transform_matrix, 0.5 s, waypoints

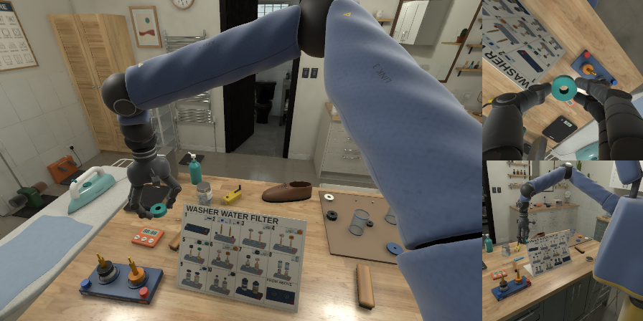R 703 92 317, 0 0 -100, -27 96 0, 39, tips 0 -30 176, 15 31 178, -15 31 178. Base. Camera 145 -26 786, 83 -22 -51, -25 -97 0
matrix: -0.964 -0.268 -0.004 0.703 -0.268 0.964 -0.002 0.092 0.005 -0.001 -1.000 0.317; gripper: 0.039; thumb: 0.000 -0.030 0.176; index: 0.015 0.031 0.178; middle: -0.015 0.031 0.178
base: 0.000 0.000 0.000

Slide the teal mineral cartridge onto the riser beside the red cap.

matrix: -0.963 -0.268 -0.001 0.676 -0.268 0.963 0.005 0.203 0.000 0.005 -1.000 0.234; gripper: 0.024; thumb: 0.000 -0.021 0.173; index: 0.015 0.022 0.176; middle: -0.015 0.023 0.176
